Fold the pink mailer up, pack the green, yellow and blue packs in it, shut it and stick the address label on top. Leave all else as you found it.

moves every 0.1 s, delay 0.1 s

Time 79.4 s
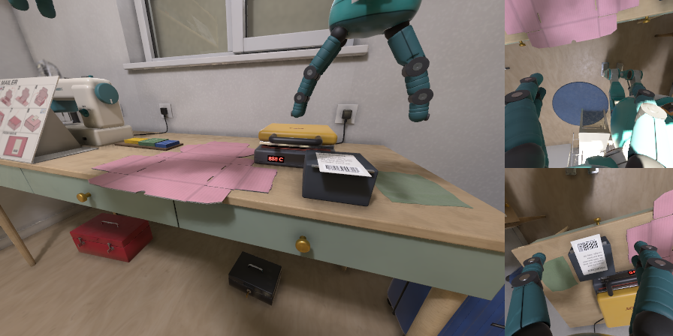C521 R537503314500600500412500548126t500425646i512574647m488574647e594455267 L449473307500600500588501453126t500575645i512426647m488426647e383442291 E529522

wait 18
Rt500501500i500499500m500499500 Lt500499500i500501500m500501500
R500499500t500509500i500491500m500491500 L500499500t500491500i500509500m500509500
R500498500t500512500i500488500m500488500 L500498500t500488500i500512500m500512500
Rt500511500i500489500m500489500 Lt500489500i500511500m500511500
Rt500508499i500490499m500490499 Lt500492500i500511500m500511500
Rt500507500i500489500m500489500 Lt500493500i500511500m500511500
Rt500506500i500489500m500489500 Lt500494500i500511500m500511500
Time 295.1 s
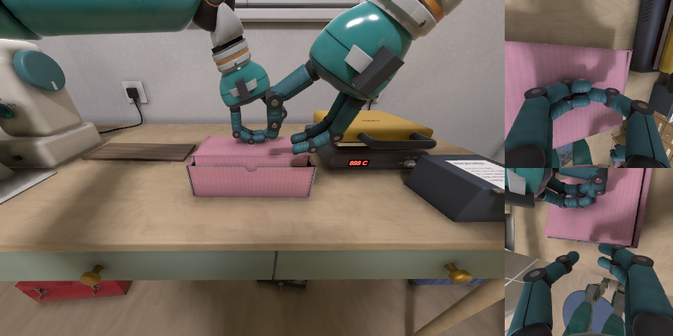C531 R519520310454583531589543515027t500477646i512522647m488521647e619454275 L510537335537592513593463496000t500507630i512495631m488496630e421486293 E500531

R542476509493498503500 L501509499t500493495i500507496m500506497
R539477508494499503500 L501508499t500491494i500508496m500507496
R524486505 Lt500494496i500505497m500504498
R508496502498499500500 L500503500t500498499i500502499m500501500
L500496501t500501501i500499501m500499502
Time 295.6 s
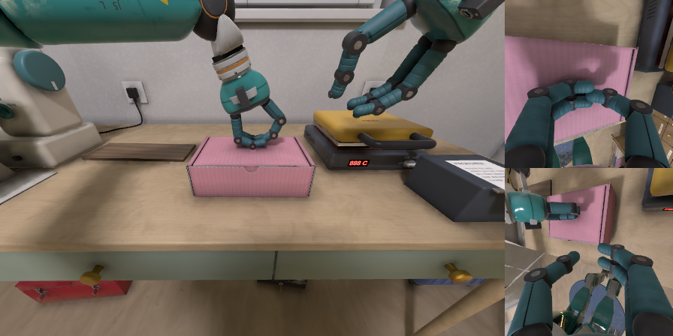C531 R537510314450583523586549513026t500478645i512521647m488521647e629448262 L511539334538592513593463496000t500505627i512499629m488499628e421487293 E500531

L499490501500499500500t500501501m500498502
L495484502500494499500
L489483502499487499500
L482487504499478498500
L477492505498471498500m500501500
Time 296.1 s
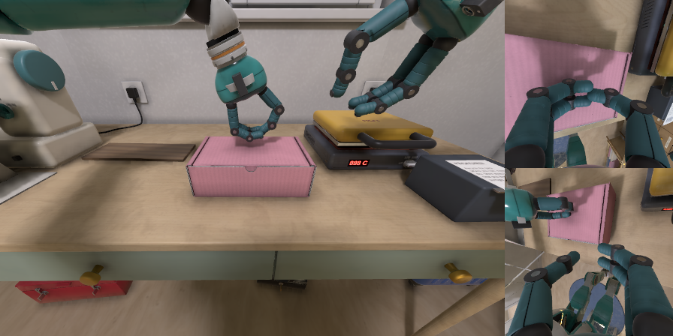C531 R537510314450584522586548513026t500478645i512521647m488521647e629448262 L507532335536592517592462509000t500506629i512497630m488497630e417484292 E500531

L473496504498469498500
L473496504498469498500
L474495505498468498500
L475494505498468498500
L474495505497468498500
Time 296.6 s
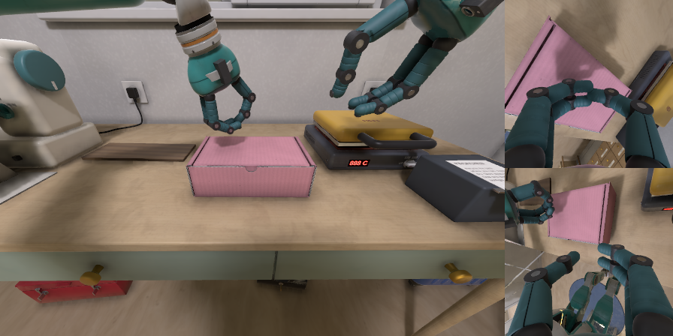C531 R537510314450584522586548513026t500478645i512521647m488521647e629448262 L493529338525591533569459560000t500507629i512497630m488497630e409484289 E500531

L474496504497469498500
L474495505498469498500
L475495505498468498500
L475495505498468498500
L476495505498471498500
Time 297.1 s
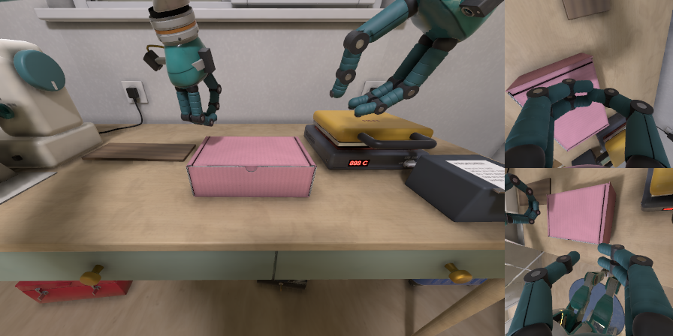C531 R537510314450584522586548513026t500478645i512521647m488521647e629448262 L478527341508592538522461589000t500507629i512497630m488497630e406483287 E500531

L485497503499482499500
hold
L499500500500499500500
L500500500
hold
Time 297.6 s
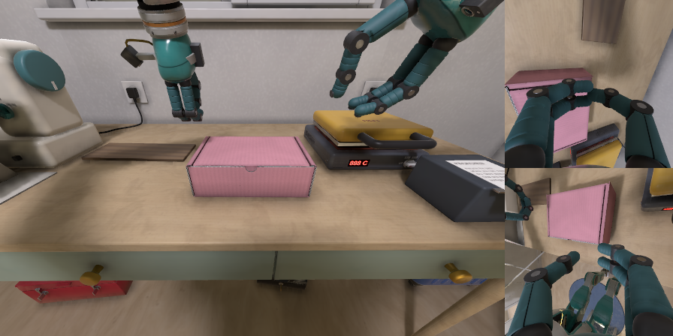C531 R537510314450584522586548513026t500478645i512521647m488521647e629448262 L473525342501593538501462593000t500507629i512497630m488497630e405483287 E500531

B495504500
B486510500
L499499498500500500500 B476518500
R498498496 B468524500
L498499498 B462529500
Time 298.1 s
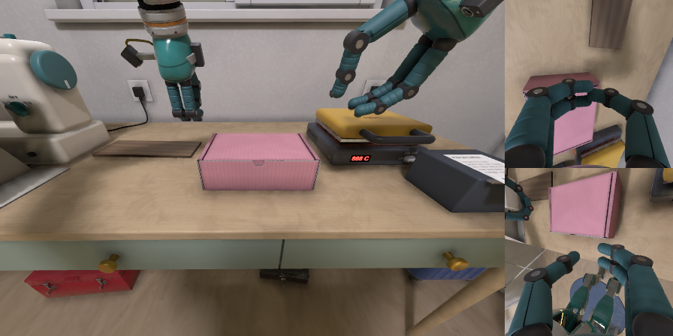C531 R537510314450584522586549513026t500478645i512521647m488521647e629448262 L473525342501593538501462593000t500507629i512497630m488497630e405483287 E500531

B458532500
B456533499
B457532499
B461529500
B466525500
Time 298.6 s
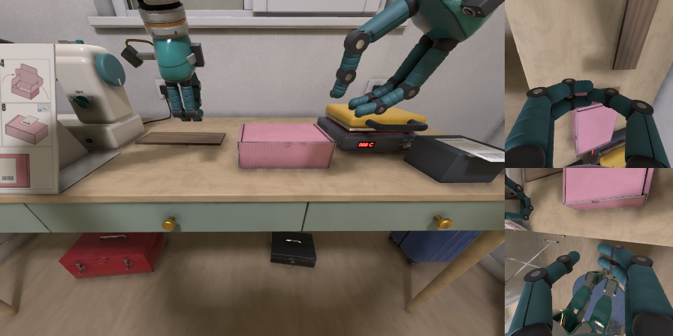C531 R537510314450584522587548513026t500478645i512521647m488521647e629448263 L473525342501593538501462593000t500507629i512497630m488497630e406483287 E500531

B473520500
B482514500
hold
hold
hold
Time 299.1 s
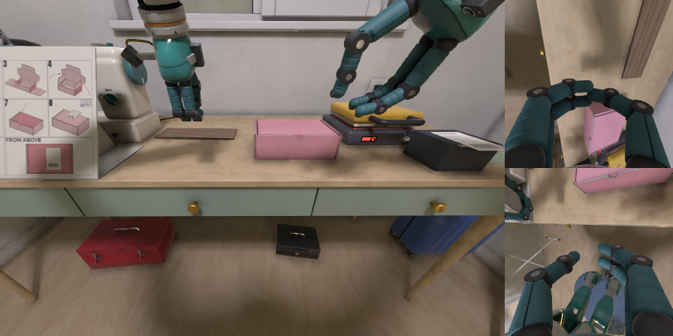C531 R537510314450584522587548513026t500478645i512521647m488521647e629448262 L473525342501593538501462593000t500507629i512497630m488497630e406483287 E500531

hold
hold
hold
hold
hold
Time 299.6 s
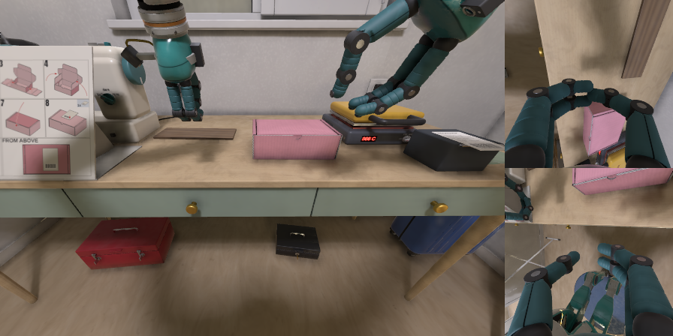C531 R537510314450584522586548513026t500478645i512521647m488521647e629448262 L473526342501593538501462593000t500507629i512497630m488497630e405483287 E500531

hold
hold
R525501498500505504500
R550501497499510508500
R562501496499512510500
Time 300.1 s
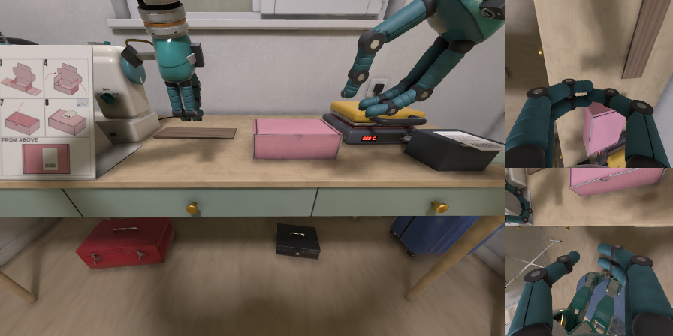C531 R547510313447581525584553507026t500478645i512521647m488521647e634448251 L473526342501593538501462593000t500507629i512497630m488497630e405483287 E500531

R560502496499512511500
R559502496499512510500
R559502497499512510500
R559502497499512510500
R559502496499512510500
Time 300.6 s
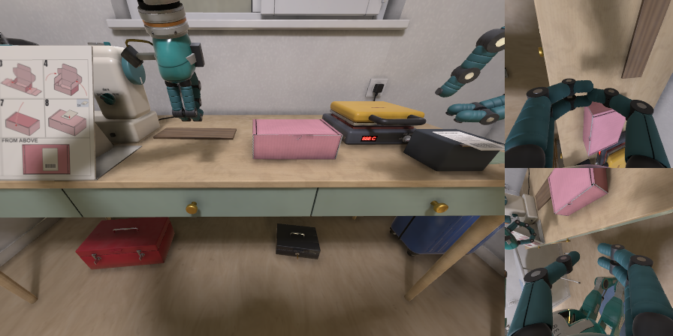C531 R579511312439570537572569487026t500478645i512521647m488521647e639441226 L473526342501593538501462593000t500507629i512497630m488497630e405483287 E500531

R559501496498512510500e500497476
R558501497499512510500
R557501497499511510500
R558503496499512509500
R556503497499513509500
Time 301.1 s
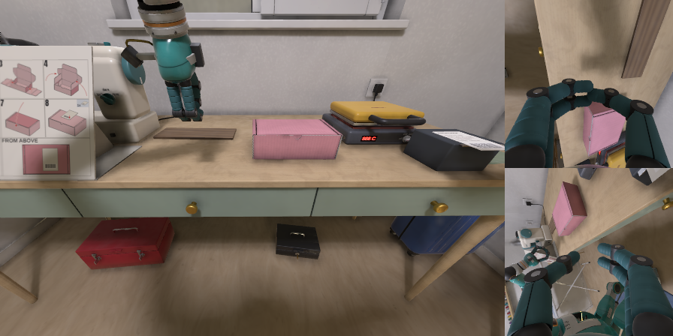C531 R611511311437560550553580471026t500478645i512521647m488521647e639441217 L473526342501593538501462593000t500507629i512497630m488497630e405483287 E500531

R552506499500515510500
R539513503503519510500
R526521508506523508500
R512523510506524506500
R502523510506522505500
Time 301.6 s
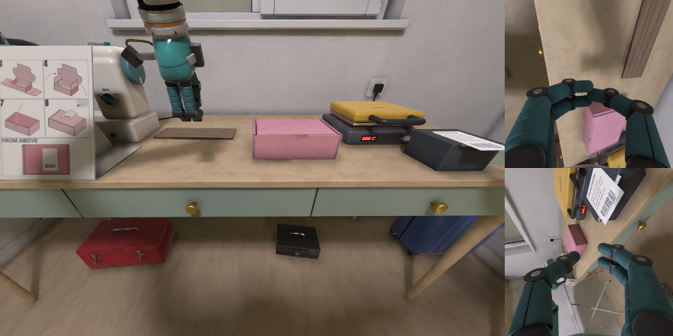C531 R630519314450546574526589463026t500478645i512521647m488521647e640443218 L473526342501593538501462593000t500507629i512497630m488497630e405483287 E500531

R498520509505518504500e502508502
R499512505502510502500
R499503502501504500500
hold
R500499500500500500500
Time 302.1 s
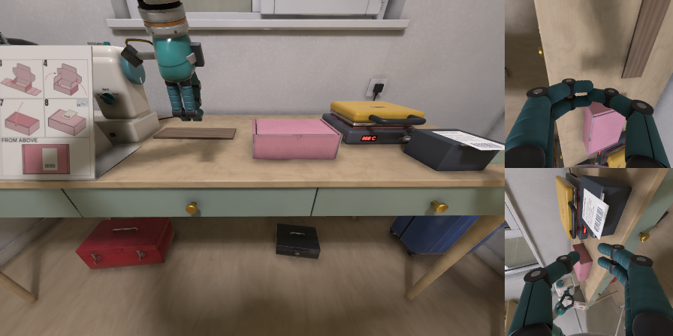C531 R630524316463541583517591463026t500478645i512521647m488521647e640445219 L473525342501593538501462593000t500507629i512497630m488497630e405483287 E500531

hold
R500500500
R501503501
R504512505500499500500
R507520510500498500500
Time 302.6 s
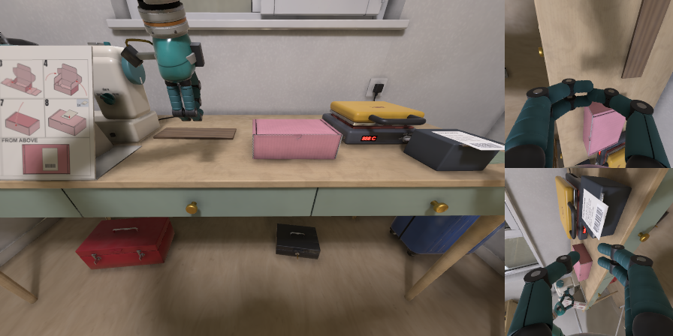C531 R631526317462541583517591463026t500478645i512521647m488521647e641446222 L473525342501593538501462593000t500507629i512497630m488497630e405483287 E500531

R507522512500498500500
R506519512500498500500
R503513513e500511520
R502508514
R501506513
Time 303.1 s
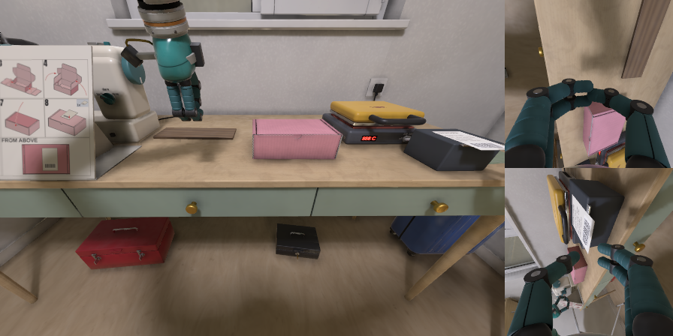C531 R634535324459541582518591463026t500478645i512521647m488521647e640451236 L473525342501593538501462593000t500507629i512497630m488497630e405483287 E500531

R499502515
R500502515
R500502513
hold
R500500502
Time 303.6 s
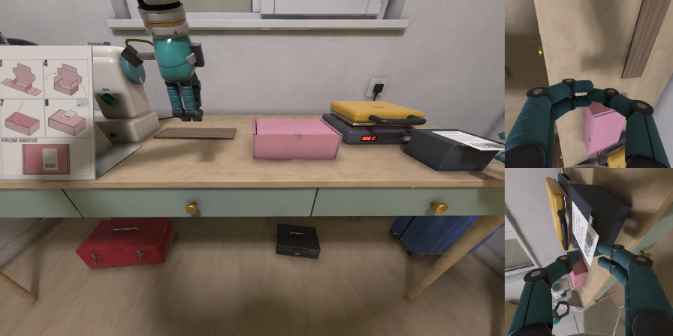C531 R633536331459541582518591463026t500478645i512521647m488521647e639454241 L473526342501593538501462593000t500507629i512497630m488497630e405483287 E500531

hold
hold
Rt500505500i500494500m500495500
hold
Rt500505500i500494500m500494500
Rt500505500i500494500m500494500
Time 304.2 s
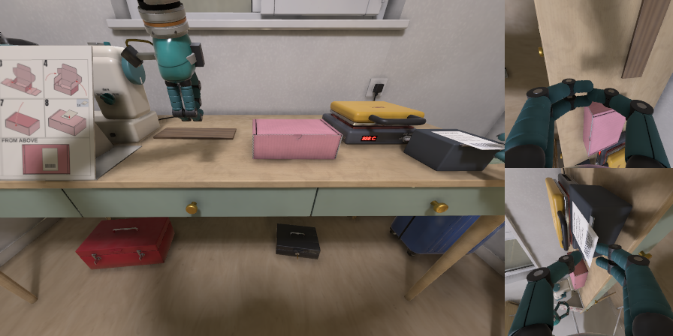C531 R633536331460541582518591463016t500482645i512516647m488516647e639454241 L473525342501593538501462593000t500507629i512497630m488497630e405483287 E500531

Rt500505500i500494500m500494500
Rt500505500i500494500m500494500
Rt500505500i500493500m500494500
Rt500505500i500494499m500494499
Rt500505500i500495499m500494499
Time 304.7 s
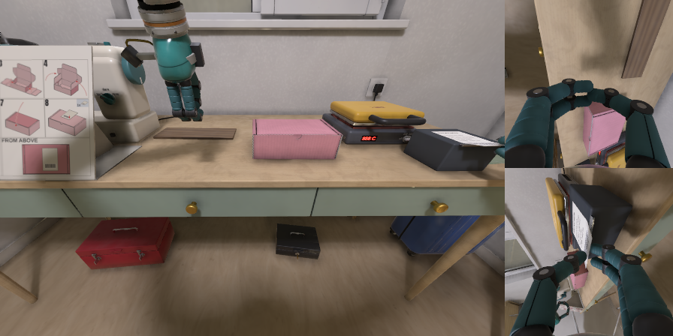C531 R633536331460541582518591463001t500490646i512507647m488508647e639454241 L473525342501593538501462593000t500507629i512497630m488497630e405483287 E500531

Rt500505500m500496500
Rt500504498i500495498m500497499
Rt500508495i500490496m500495497
Rt500512492i500486493m500492495
Rt500512493
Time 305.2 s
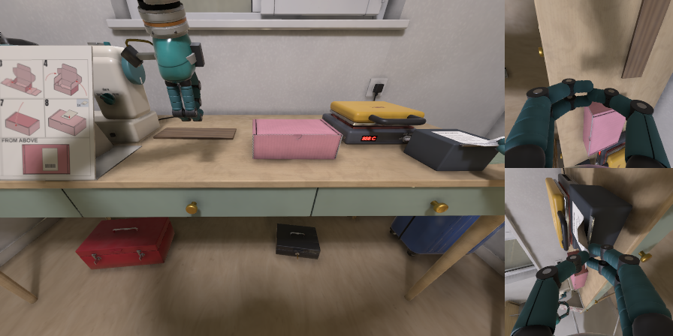C531 R634536331460541582518591463000t500493644i512505646m488502645e639454241 L473525342501593538501462593000t500507629i512497630m488497630e405483287 E500531

Rt500512495i500488495m500493497
Rt500508497i500492497m500494498
hold
Rm500494497
Ri500491496m500493497
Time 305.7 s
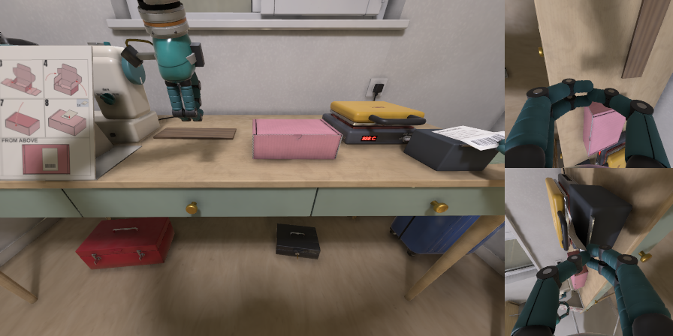C531 R633536331460541582518591463000t500494644i512504647m488503645e639454241 L473525342501593538501462593000t500507629i512497630m488497630e405483287 E500531

hold
R500497498
R500493497
R500490497
R500488496
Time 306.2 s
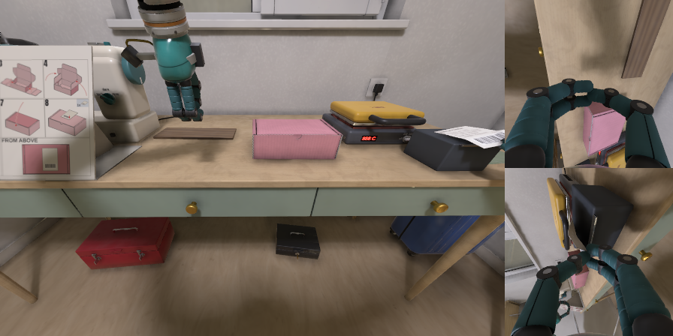C531 R633534330460541582518591463000t500494644i512504646m488503645e640452238 L473525342501593538501462593000t500507629i512497630m488497630e405483287 E500531

R500483494
R500478492
R500474491
R500470490500499500500
R499465488m500492496
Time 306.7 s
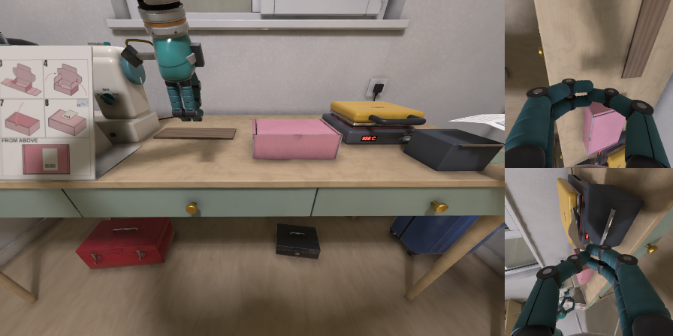C531 R634521326459541582518591464000t500494644i512504646m488503645e640446226 L473525342501593538501462593000t500507629i512497630m488497630e405483287 E500531

R491464489500496500500
R472472495500488500500
R455484502499480500500
R444495507499475500500
R441500510500474500500
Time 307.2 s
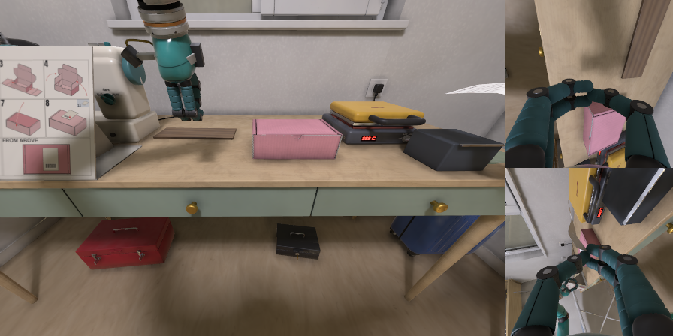C531 R616509323440542568528591469000t500494644i512504646m488502645e640443223 L473526342501593538501462593000t500507629i512497630m488497630e405483287 E500531

R440502511500473500500
R439502512500473499500
R439503512500474499500
R439503512499474500500
R439502512499474500500
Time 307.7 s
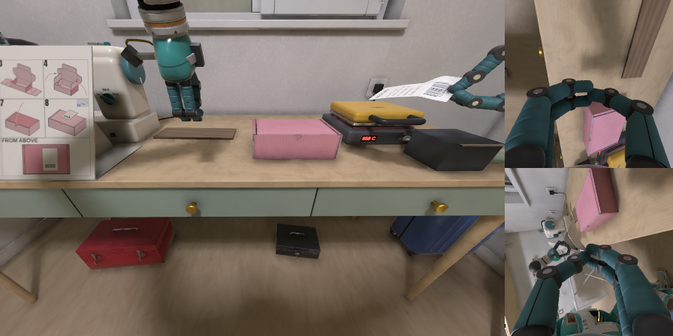C531 R582510328415543531540590486000t500494644i512504646m488502645e637450245 L473525342501593538501462593000t500507629i512497630m488497630e405483287 E500531

R438502512500474499500e479513555
R438502512500474499500e471510558
R438502512500474499500t500507497i500492497m500491495
R438503512500474499500
R445502510499477500500
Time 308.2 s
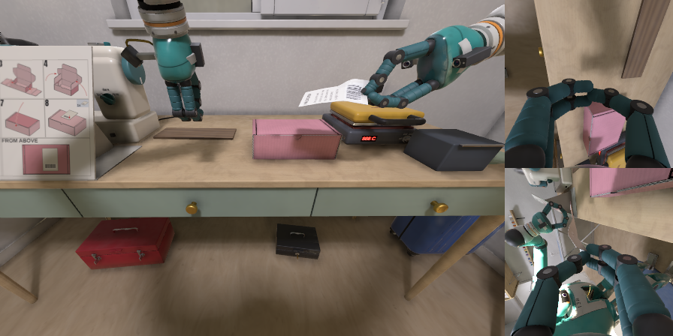C531 R548512333411544487544590507000t500493645i512504647m488502645e620458275 L473526342501593538501462593000t500507629i512497630m488497630e405483287 E500531

R468501505499487500500
R490500501
Rt500508496i500492496
hold
hold
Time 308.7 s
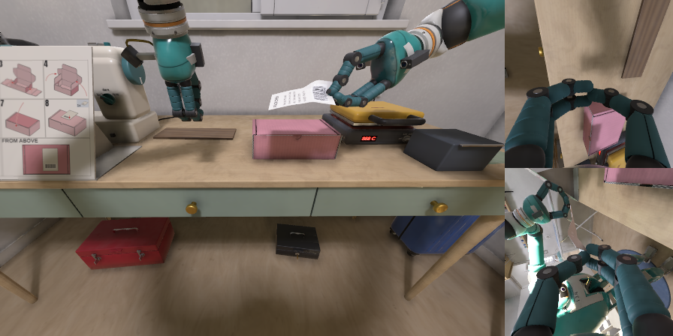C531 R540512334413544476543590511000t500493645i512504647m488502645e613460282 L473525342501593538501462593000t500507629i512497630m488497630e405483287 E500531

Rt500508497
R501500501
R501501501
R500501501
hold
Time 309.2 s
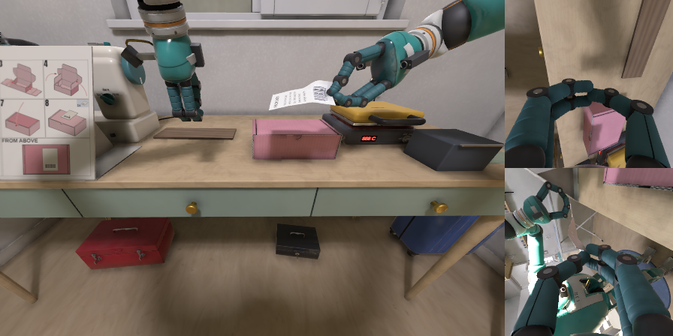C531 R540512335413544477543590511000t500493645i512504647m488502645e613460282 L473526342501593538501462593000t500507629i512497630m488497630e405483287 E500531

hold
hold
B503497500
B511492500
B521484500
B530477500
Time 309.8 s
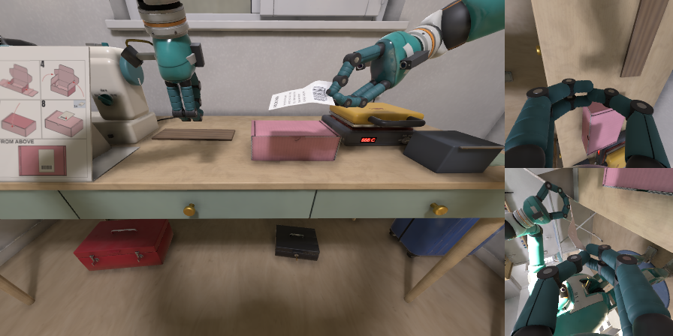C531 R540512335413544477543590511000t500493645i512504647m488502645e613460283 L473525342501592538501462592000t500507629i512497630m488497630e406483288 E500531

B537472500
B542469500
B544467499
B543468499
B540470500
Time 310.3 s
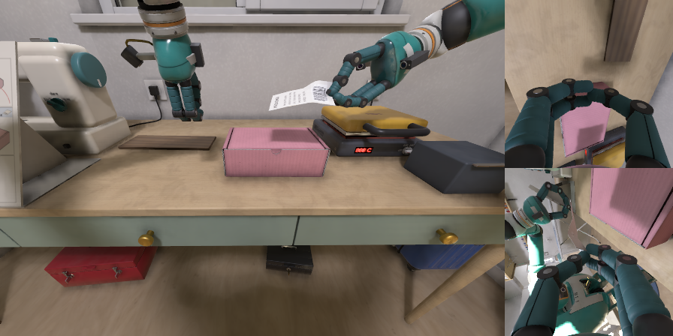C531 R540512335413544477543590511000t500493645i512504647m488502645e613460282 L473526342501593538501462593000t500507629i512497630m488497630e405483287 E500531

Rm500490495 B534474500
B527480500
B518486500
B508494500
hold
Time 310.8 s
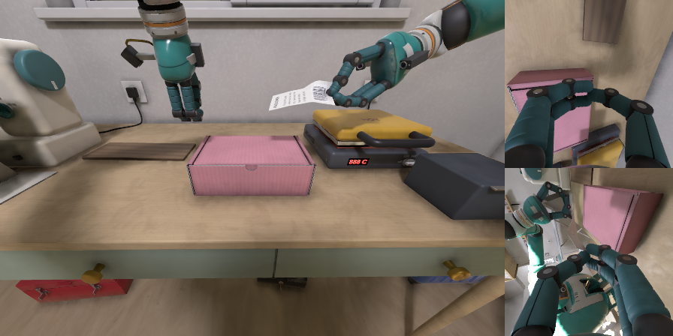C531 R540512335413544476542590511000t500493645i512504647m488502645e612460282 L473526342500593537501463593000t500507629i512497630m488497630e405483286 E500531

hold
hold
hold
hold
hold
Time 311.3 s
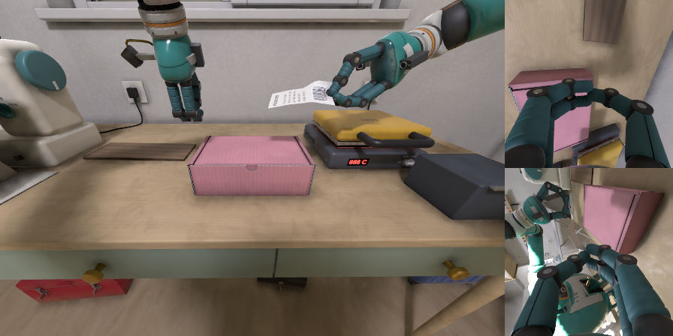C531 R540512335413544477543590511000t500493645i512504647m488502645e613460282 L473526342501593538501462593000t500507629i512497630m488497630e405483287 E500531

hold
R479505500500496499500 L504500498
R459511501501492499500 L508501496
R450513501501491499500m500490494 L506501497
R453513501501491498500e463508522 L502500499500499500500
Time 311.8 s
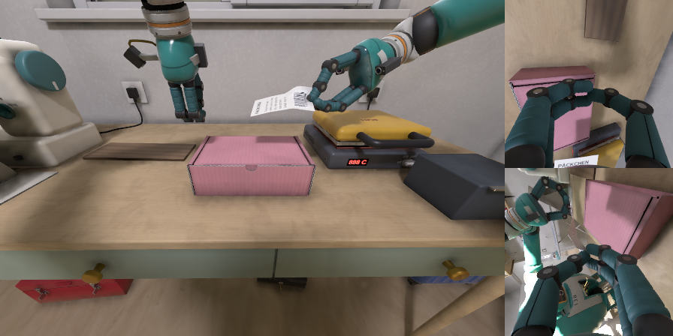C531 R526516334416545469542589515000t500493645i512504647m488502645e604464289 L475526341501593538501462593000t500507629i512497630m488497630e407484287 E500531

R460514501501492498500
R469517500501495499500m500491495
R482520500500497500500
R491520500
R496520500
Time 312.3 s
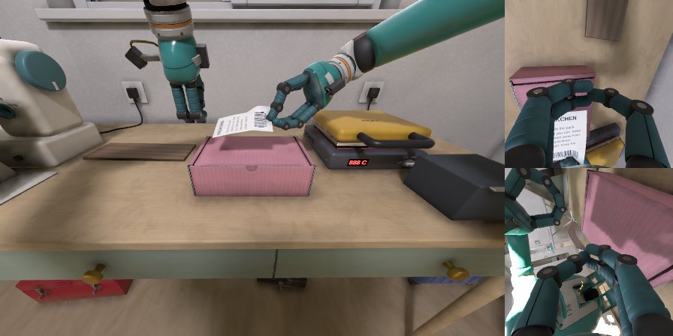C531 R512525334420547462542588520000t500493645i512504647m488502645e590471295 L475526341500593538500462593000t500507629i512497630m488497630e407484288 E500531

R498519500
R499511500
hold
hold
hold
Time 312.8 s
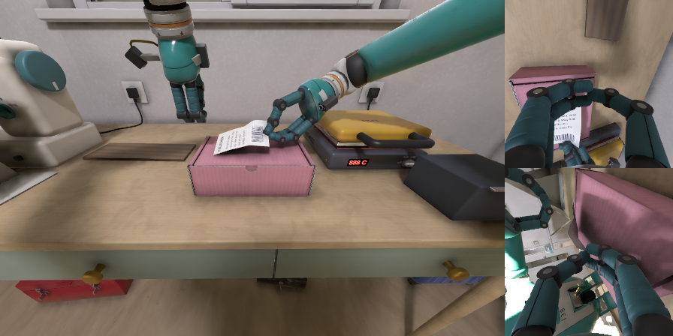C531 R512531334420547462542588520000t500493645i512504647m488502645e588474295 L475526341500593538500462593000t500507629i512497630m488497630e407484288 E500531

hold
hold
R500500499
hold
hold
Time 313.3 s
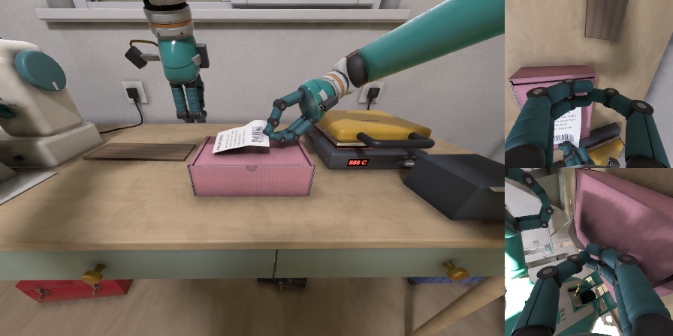C531 R511531334420547462542588520000t500493645i512504647m488502645e589474295 L475526341500593538500462593000t500507629i512497630m488497630e407484288 E500531

hold
Rt500504498i500496498m500495497 L512503500
Rt500499500i500499500m500499500 L523505500
R500500500t500498500i500502500m500501500 L528506501
Rt500497500i500503500m500503500 L527505501
Rt500496500i500504500m500504500 L526506500500501500500
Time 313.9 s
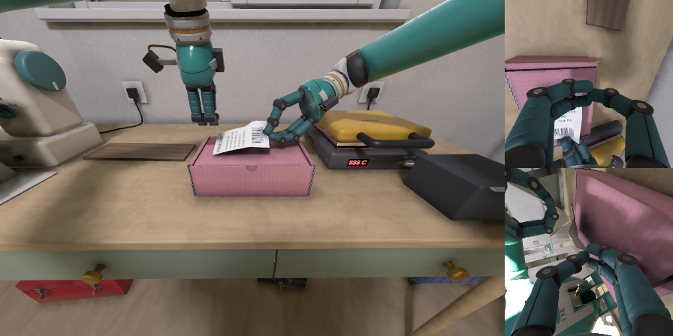C531 R511531334420547462542588520000t500492645i512505647m488503645e589474295 L484528341500593538500462593000t500507629i512497630m488497630e416485291 E500531

Rt500492500i500511499m500509500 L524507500
Rt500494500i500511499m500509501 L521508501
Ri500511499m500508501 L517510501
Ri500507500 L512511500
Rm500503501 L509512500
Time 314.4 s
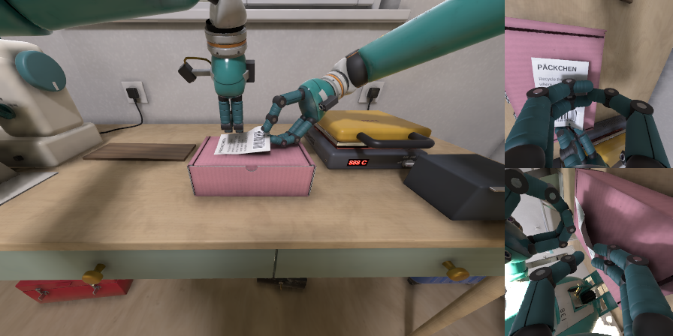C531 R511531334420547462542588520013t500484645i512517646m488513646e589474295 L496532341500593538501462593000t500507629i512497630m488497630e425488293 E500531

L505511500
Ri500500501 L503510499
Ri500499501 L501508500
Ri500498500 L501508500
Ri500497500 L500507500
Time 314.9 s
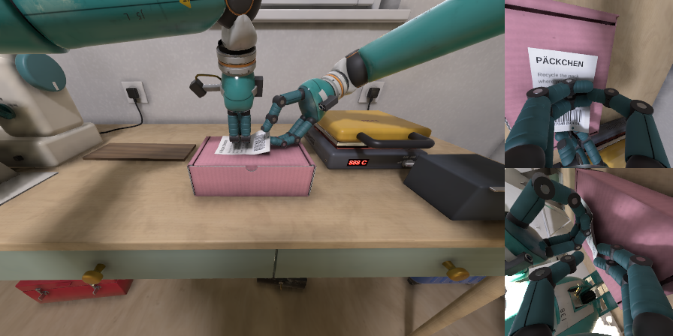C531 R511531334420547462542588520015t500484645i512519647m488514646e589474295 L498538341501593538501462593000t500507629i512497630m488497630e427491293 E500531

R499500500499501501500i500497500 L500507500
R499500500499501502500i500496500 L499508500
R499500500499500503500 L499510500
R499500500499500503500i500495499 L499511500
L499513501
